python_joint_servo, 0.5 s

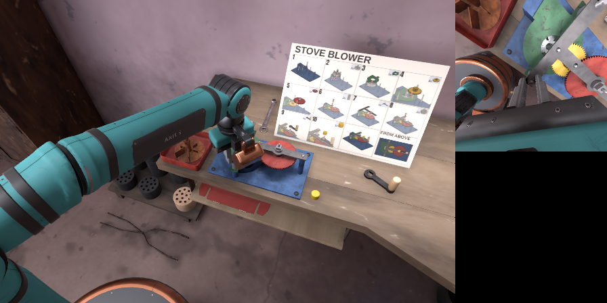R joints 2 -2 108 0 74 111, 631 -21 901, 0 0 -100, 92 -39 0, 20. Camera 235 -382 1583, 45 44 -77, 63 -78 -7
arm.servo_j([0.037, -0.028, 1.880, 0.002, 1.288, 1.929])
arm.gripper.move(0.020)

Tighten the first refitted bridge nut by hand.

arm.servo_j([0.038, -0.029, 1.882, 0.002, 1.285, 0.649])
